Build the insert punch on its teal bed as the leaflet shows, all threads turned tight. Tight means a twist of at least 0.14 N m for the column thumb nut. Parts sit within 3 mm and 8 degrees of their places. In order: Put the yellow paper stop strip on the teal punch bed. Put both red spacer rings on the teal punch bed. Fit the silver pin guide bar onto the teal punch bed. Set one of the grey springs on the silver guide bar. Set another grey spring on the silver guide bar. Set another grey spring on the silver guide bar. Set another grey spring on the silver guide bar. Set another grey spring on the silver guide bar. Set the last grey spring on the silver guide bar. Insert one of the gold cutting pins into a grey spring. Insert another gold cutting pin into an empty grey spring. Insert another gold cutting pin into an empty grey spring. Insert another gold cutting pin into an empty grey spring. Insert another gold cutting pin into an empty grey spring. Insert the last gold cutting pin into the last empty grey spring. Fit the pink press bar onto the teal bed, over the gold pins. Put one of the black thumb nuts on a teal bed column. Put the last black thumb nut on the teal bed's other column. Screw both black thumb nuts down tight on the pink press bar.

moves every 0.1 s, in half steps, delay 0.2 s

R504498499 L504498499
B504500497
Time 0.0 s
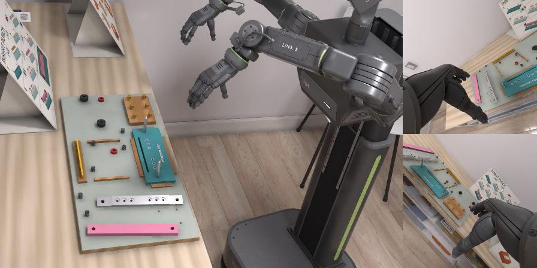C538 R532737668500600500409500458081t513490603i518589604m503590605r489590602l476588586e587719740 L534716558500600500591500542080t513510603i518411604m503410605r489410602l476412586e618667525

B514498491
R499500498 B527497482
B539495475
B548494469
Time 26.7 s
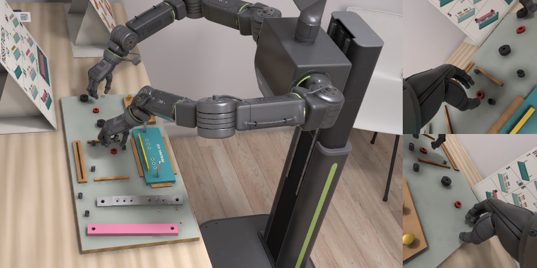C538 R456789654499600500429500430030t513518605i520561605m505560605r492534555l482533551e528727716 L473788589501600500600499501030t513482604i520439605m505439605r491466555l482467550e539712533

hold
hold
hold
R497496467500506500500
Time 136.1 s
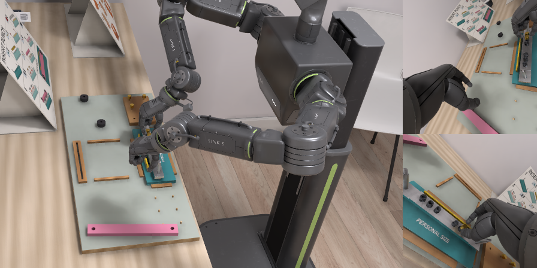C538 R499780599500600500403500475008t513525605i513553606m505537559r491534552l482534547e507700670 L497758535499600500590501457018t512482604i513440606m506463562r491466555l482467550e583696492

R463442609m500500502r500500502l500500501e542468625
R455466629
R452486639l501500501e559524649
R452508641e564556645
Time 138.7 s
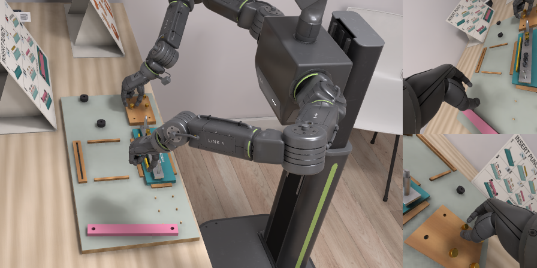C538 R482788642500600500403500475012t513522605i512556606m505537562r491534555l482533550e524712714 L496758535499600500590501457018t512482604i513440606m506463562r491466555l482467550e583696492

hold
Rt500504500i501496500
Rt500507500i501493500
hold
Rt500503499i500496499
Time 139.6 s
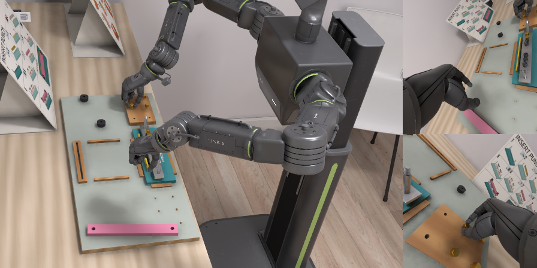C538 R482788642500600500403500475004t513528605i513550605m505537562r491534555l482533550e524712714 L497758535499600500590501457018t512482604i513440606m506463562r491466555l482467550e583696492

R502466499
R503438497t500503499i500497499
R504410494e511460509
R510388480i500498499e506448500
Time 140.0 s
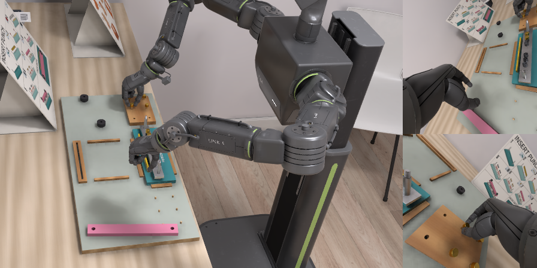C538 R482787641500600500403500475002t513528605i513550606m505536560r491534553l482533548e525712714 L497758535499600500590501457018t512482604i513440606m506463562r491466555l482467550e583696492

R516380461t500502499m500500501r500500501e496442487
R526390434t500503499e477444461
R535410410t501504499i501496499e459446434
R543440389m500500499r500501499e444452407
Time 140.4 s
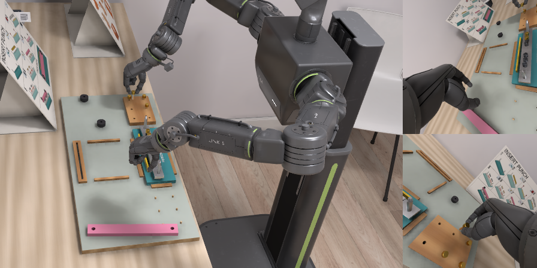C538 R483771639500600500403500475003t513528605i513550606m505537560r491534553l482533548e526705715 L497758535499600500590501457018t512482604i513440606m506463562r491466555l482467550e583696492

R547466375e436458384
R550486367t500504499e439448362
R550502367e450440346
R550524372e458456343
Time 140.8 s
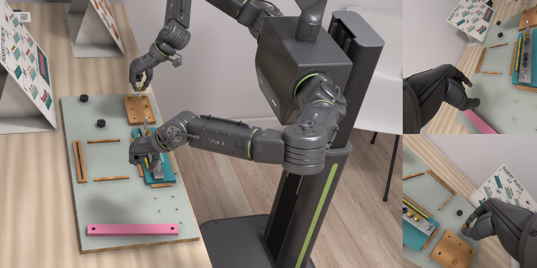C538 R489760623500600500403500475003t513528605i514550606m505537560r492534553l482533548e519697703 L497758535499600500590501457018t512482604i513440606m506463562r491466555l482467550e583696493

R547544383e467476346
R537570409e474502367
R525584437e479524399
R514576468e485534436
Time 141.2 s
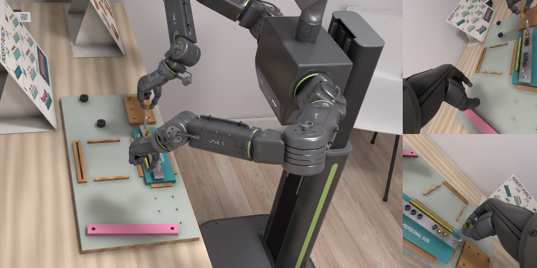C538 R497762603500600501403500475002t513528605i514550606m505537559r492534553l482533548e511689679 L497758535499600500590501457018t512482604i513440606m506463562r491466555l482467550e583696492

R508558487
hold
R503516501
hold
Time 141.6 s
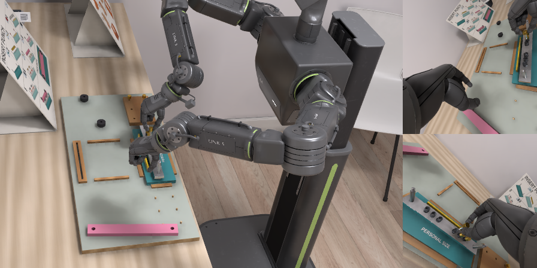C538 R500774594500600501403500475002t513528605i514550606m505537559r492534553l482533548e509693665 L497758535499600500590501457018t512482604i513440606m506463562r491466555l482467550e583696492

hold
hold
hold
hold
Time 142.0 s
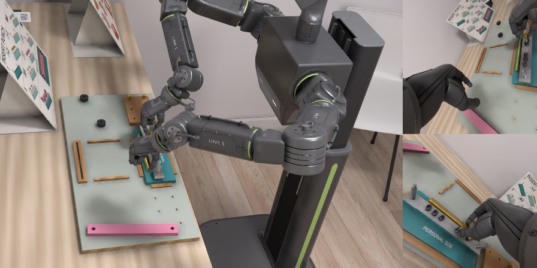C538 R500776594500600500403500475002t513528605i514550606m505537559r492534553l482533548e508694665 L497758535499600500590501457018t512482604i513440606m506463562r491466555l482467550e583696492

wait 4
R503498503499500504500
R503500503498500507500
R503502503
R501506504
R501510504
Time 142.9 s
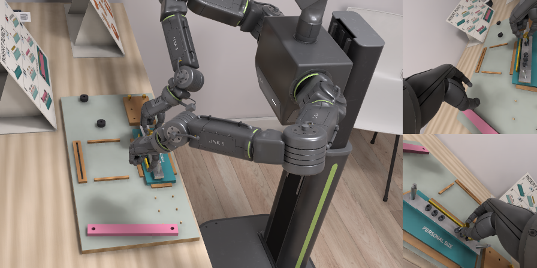C538 R500776594498600500403498475002t513528605i514550606m505537559r492534553l482533548e508695665 L497758535499600500590501457018t512482604i513440606m506463562r491466555l482467550e583696492

R501516502
R501520502
R503520501
R503518501
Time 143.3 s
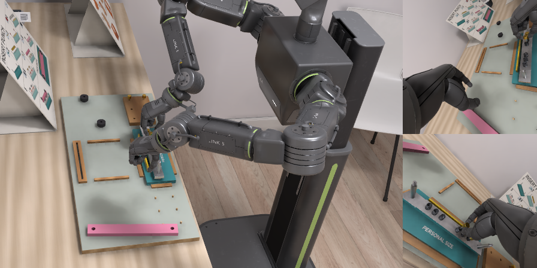C538 R500778595497600500403497475002t513528605i514550606m505537559r492534553l482533548e508696664 L497758535499600500590501457018t512482604i513440606m506463562r491466555l482467550e583696492

R501516502
Rt501504499l500500499
hold
hold
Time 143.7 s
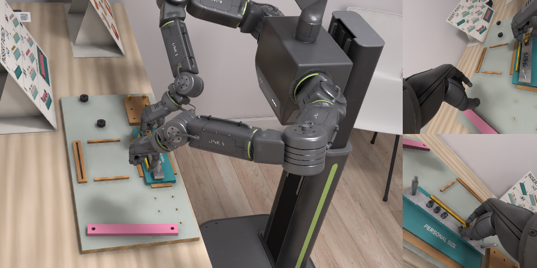C538 R500781594497600500403497475002t513528605i514550606m505537559r492534553l482533548e507698664 L497758535499600500590501457018t512482604i513440606m506463562r491466555l482467550e583696492

hold
R503500503t501503499i500497499
R503502503t500501500i500499500
Rt500499500i500501500
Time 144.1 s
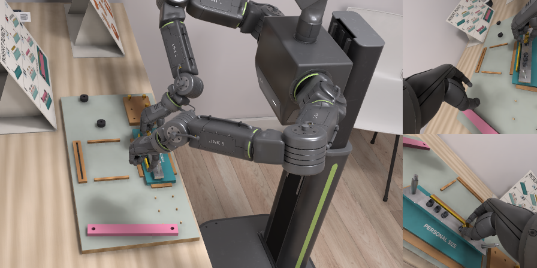C538 R500782595497600500403497475003t513528605i514550606m505537559r492534553l482533547e507699663 L497758535499600500590501457018t512482604i513440606m506463562r491466555l482467550e583696492

R501498502t500499500i500502500
R501484502t500498500i500502500
R500464506t500497500i500503500e507472508
R499446530t500495500i500505500m500500501r500500501l500500501e512456536
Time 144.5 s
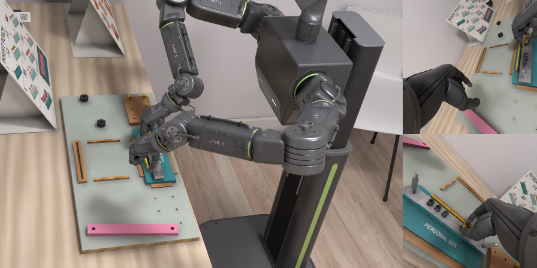C538 R500782595497600500403497475005t513527605i513551606m505537559r492535553l482533547e507699663 L497758535499600500590501457018t512482604i513440606m506463562r491466555l482467550e583696492

R498438562t500497500m500500502e518450572
R493446599i499503500r500500502e526458609
R490462628501500497500m500500502l500500501e535472636
R489478643l501500501
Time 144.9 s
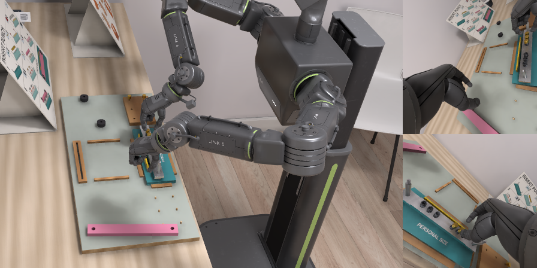C538 R499774600497600499403497475011t513523605i514555606m505537561r492534553l482533548e509694668 L497758535499600500590501457018t512482604i513440606m506463562r491466555l482467550e583696492

R489492649501500496500l501500501e557526671
R489504649r500499501l501500501e572564683
R490518647l500500501e587592678
R490540634501500497500e590604649
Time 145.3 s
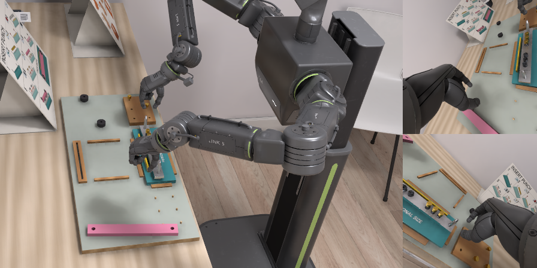C538 R497771621498600499403498475011t513523605i513556606m505537562r492534555l482533549e515691692 L497758535499600500590501457018t512482604i513440606m506463562r491466555l482467550e583696492

R491560613e581598610
R496562575e556578568
R498552543e529550528
R501532516e509526508
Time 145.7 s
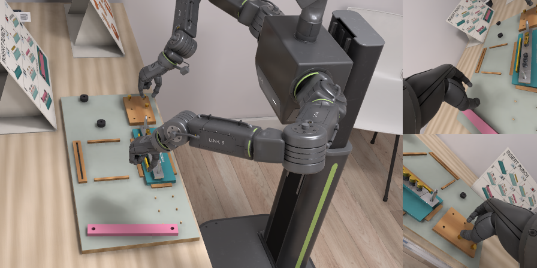C538 R495777641500600499403500474011t513523605i513556606m505537562r492534556l482533550e528706717 L497757536499600500590501457018t512482604i513440606m506463562r491466555l482467550e583695492

R502516506e500508500
hold
hold
hold
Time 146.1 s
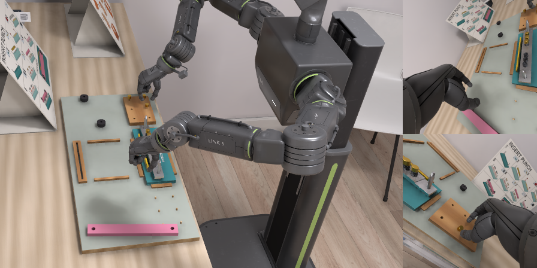C538 R495783645500600500403500475011t513523605i513556606m505537562r492534556l482533550e532712721 L496758535499600500590501457018t512482604i513440606m506463562r491466555l482467550e583696492

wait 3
R502498499
hold
hold
R499512498
R499524496
R501530496
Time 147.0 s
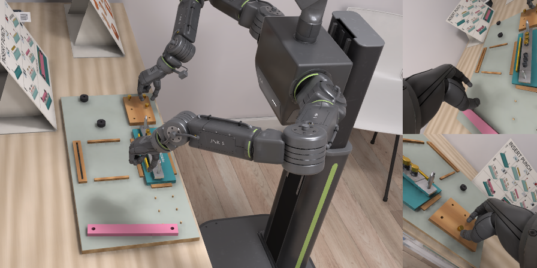C538 R495783645500600500403500475011t513523605i513556606m505537562r492534556l482533550e531712721 L497758535499600500590501457018t512482604i513440606m506463562r491466555l482467550e583696492

R501528497
R502520499
R503512501
hold
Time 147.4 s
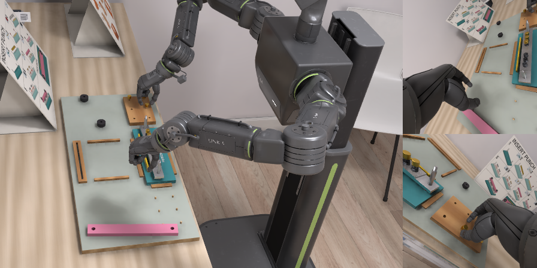C538 R494787644500600500403500475011t513523605i513556606m505537562r492534556l482533550e530714720 L497758535499600500590501457018t512482604i513440606m506463562r491466555l482467550e583696492

hold
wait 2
Rt500506500i501493500
hold
hold
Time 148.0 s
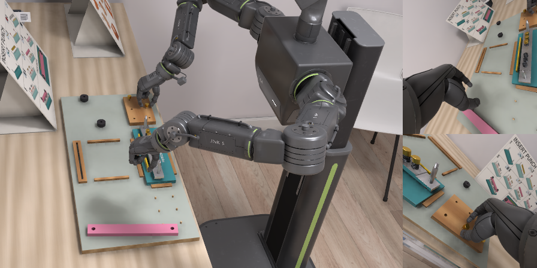C538 R494788644500600500403500475011t513523605i513556606m505537562r492534556l482533550e530714719 L497758535499600500590501457018t512482604i513440606m506463562r491466555l482467550e583696492

Rt500503499i500495499
Rt500504499i500496499m500500499r500500498l500500499
Ri500495499m500500498
R502492499l500500498
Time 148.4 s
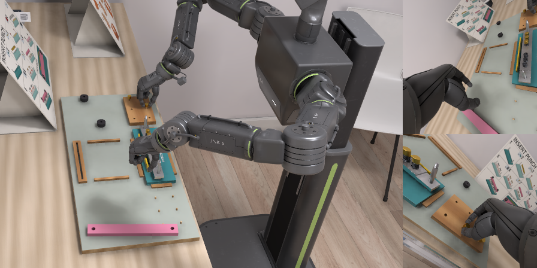C538 R494788644500600500403500475003t513528605i514550606m505537562r492534556l482533550e530714719 L497758535499600500590501457018t512482604i513440606m506463562r491466555l482467550e583696492

R502476499m500500498r500501498
R501450497
R503422495t500503499i500497499
R504396486i500498499e507460502
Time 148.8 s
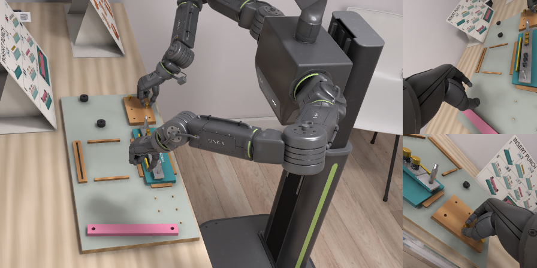C538 R494787644500600500403500475003t513528605i513549606m505537560r492534553l482533548e530714720 L497758535499600500590501457018t512482604i513440606m506463562r491466555l482467550e583696492

R507380470r500500501e494448489
R509382444m500500501e470440461
R514398415t500504499i500497499e444438428
R516426389i501496499e425430396
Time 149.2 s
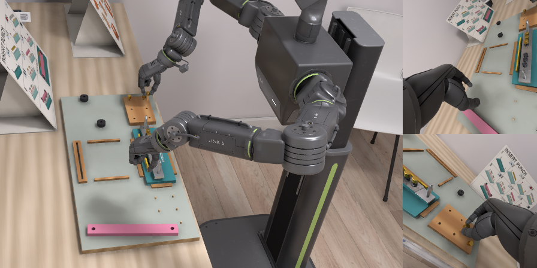C538 R495773642500600500403500475003t513528605i513549606m505537559r492534552l482533548e531709721 L497758535499600500590501457018t512482604i513440606m506463562r491466555l482467550e583696492

R520456371m500500499r500500499e419418365
R521478362e425414340
R522490358500500500500e439416331
R521496356e457424322
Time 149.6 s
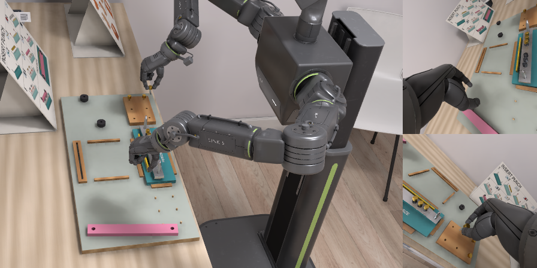C538 R496760627500600500403500475003t512528604i513549606m505537560r492534553l482533548e521698707 L496758535499600500590501457018t512482604i513440606m506463562r491466555l482467550e582696493

R521502356e472440322
R521514360e479470332
R521532367e482504346
R519558386e483536367
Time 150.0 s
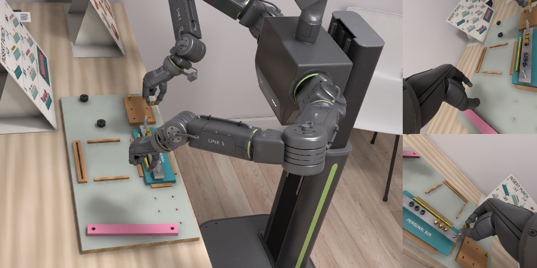C538 R500759605500600501403500475003t512528604i514549606m505537559r492534552l482533548e513685680 L497758535499600500590501457018t512482604i513440606m506463562r491466555l482467550e583696492

R514582415e483556394
R510584448
R504570475
R504546492
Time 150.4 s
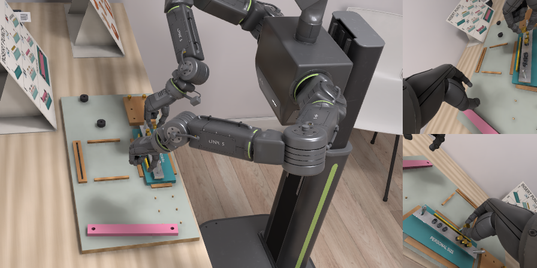C538 R502766585500600501403500475003t512528604i514549606m505537559r492534552l482533548e511687657 L497758535499600500590501457018t512482604i513440606m506463562r491466555l482467550e583696493

R502524499
hold
hold
hold
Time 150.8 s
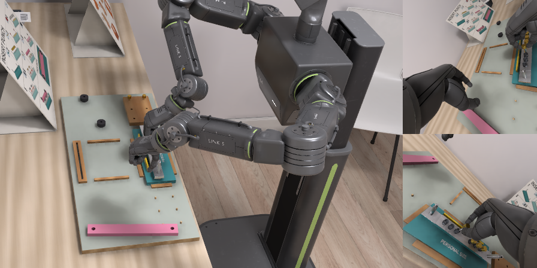C538 R503775582500600500403500475003t512528604i514549606m505537559r492534552l482533548e510694652 L497758535499600500590501457018t512482604i513440606m506463562r491466555l482467550e583696492

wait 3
R501500504
R502500506
Rt501504499
hold
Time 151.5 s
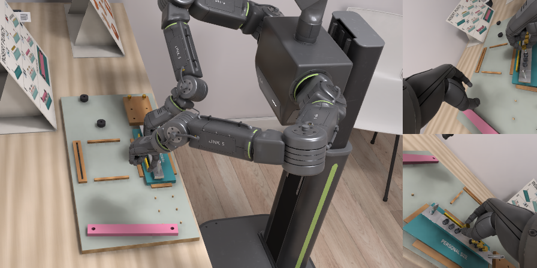C538 R503776582500600500403500475003t512528604i514549606m505537559r492534552l482533548e509694652 L497758535499600500590501457018t512482604i513440606m506463562r491466555l482467550e583696492

hold
hold
hold
R501498502
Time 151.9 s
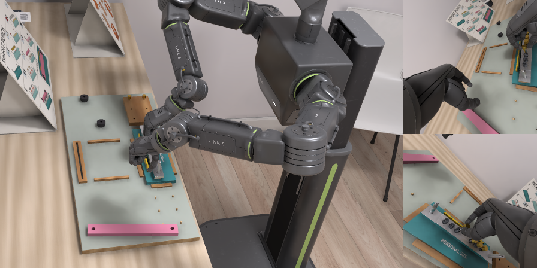C538 R503776582500600500403500475003t513528604i514549606m505537559r492534552l482533548e509694652 L497758535499600500590501457018t512482604i513440606m506463562r491466555l482467550e583696492

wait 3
R503498501501500502500
R503498501499500504500
R503500501
R503500501497500505500
R503502501
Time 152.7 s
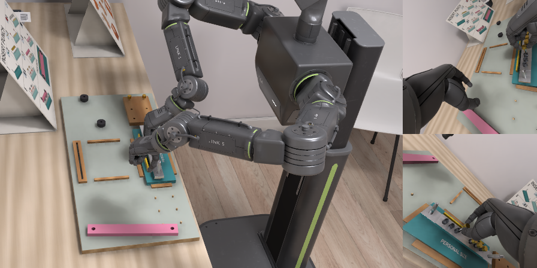C538 R503776582499600500403499475003t513528604i514549606m505537559r492534552l482533548e510694652 L497758535499600500590501457018t512482604i513440606m506463562r491466555l482467550e583696492

R503504501
R501512502
R501518502
R501520502
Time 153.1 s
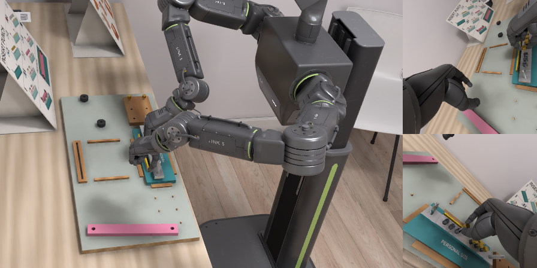C538 R503777582497600499403497475003t513528604i514549606m505537559r492534552l482533548e509695651 L497758535499600500590501457018t512482604i513440606m506463562r491466555l482467550e583696492

R503520501
R503518501
R503514501
R501510502
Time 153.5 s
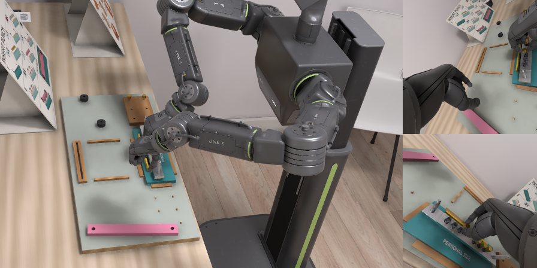C538 R503780582497600499403497475003t513528604i514549606m505537559r492534552l482533548e509697651 L497758535499600500590501457018t512482604i513440606m506463562r491466555l482467550e583696492

hold
hold
hold
hold
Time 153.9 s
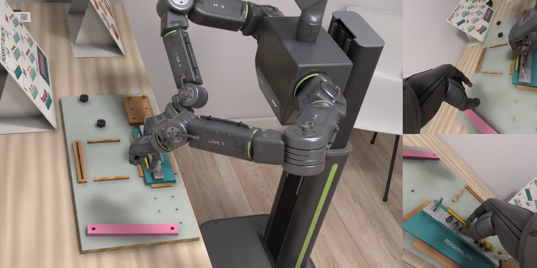C538 R503782582497600499403497475003t513528604i514549606m505537559r492534552l482533548e509698650 L497758535499600500590501457018t512482604i513440606m506463562r491466555l482467550e583696492

R503500503t501502500i500498500
R503502503t500499500i500499500
Ri500501500
R501498502t500498500i500502500
R501482502t500498500i500503500e504484499
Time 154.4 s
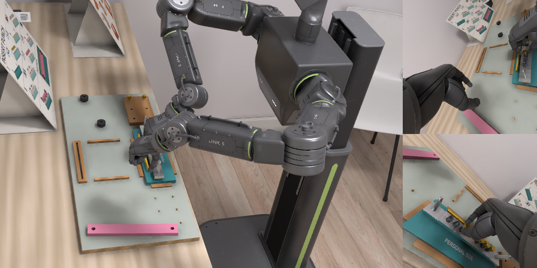C538 R503782582497600499403497475003t513527605i513550606m505537559r492534552l482533548e509699650 L497758535499600500590501457018t512482604i513440606m506463562r491466555l482467550e583696492

R500464506t500497500i500503500
R494446532t500496500i499506500m500500501r500500501l500500501
R483438563t500498500m500500502r500500502
R470446599i499503500e507456608
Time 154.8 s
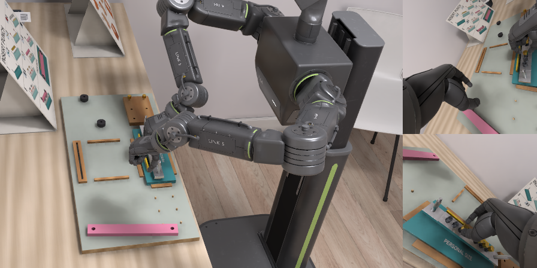C538 R503781582497600499403497475006t513525605i514552606m505537559r492534552l482533548e509697650 L497758535499600500590501457018t512482604i513440606m506463562r491466555l482467550e583696492

R461460623i500501499m500500502r500500502l501500501e512464629
R458478639501502497500l501500501e518476642
R457488643e524504659
R456496646l500500501e533530666
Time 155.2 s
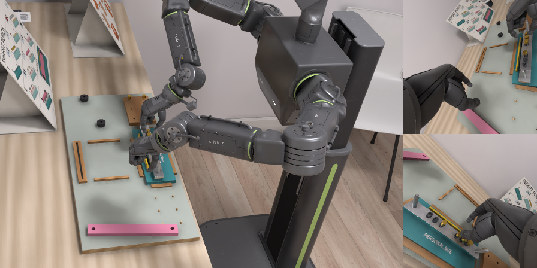C538 R499772594497600499403497475011t513523605i513556606m505537561r492534554l482533549e510690665 L497758535499600500590501457018t512482604i513440606m506463562r491466555l482467550e583696492

R457498647501500497500e547556676
R457500647e562566671
R457502649e577572660
R455508648502500499500e586568642
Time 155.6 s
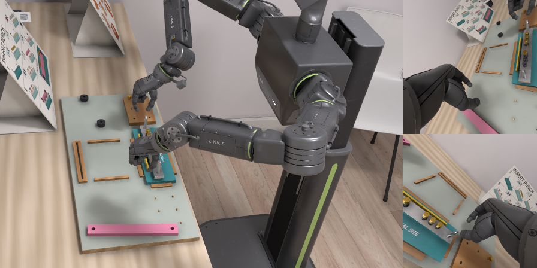C538 R491770616498600499403498475011t513523605i513556605m505537562r492534555l482533550e514692691 L497758535499600500590501457018t512482604i513440606m506463562r491466555l482467550e583696492

R458518645e588566618
R461540629e577560590
R469560609502500499500e558550561
R479564575e531536530
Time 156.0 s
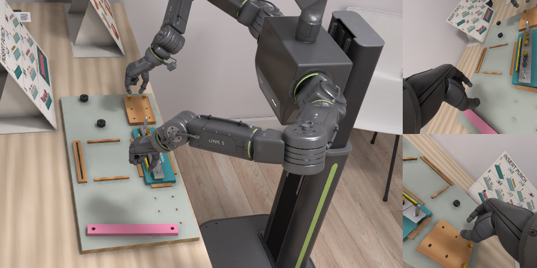C538 R484771639499600499403499475011t513523605i513556605m505537562r492534555l482533550e526703715 L497757535499600500590501457018t512482604i513440606m506463562r491466555l482467550e583696492

R491554541e512526511
R499534515
hold
hold
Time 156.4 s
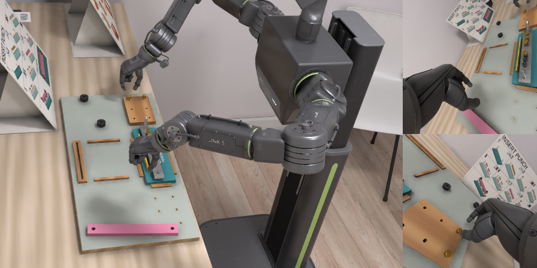C538 R479781653500600500403500475011t513523605i513556605m505537562r492534555l482533550e534710723 L497758535499600500590501457018t512482604i513440606m506463562r491466555l482467550e582696492

hold
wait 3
R501498497
hold
hold
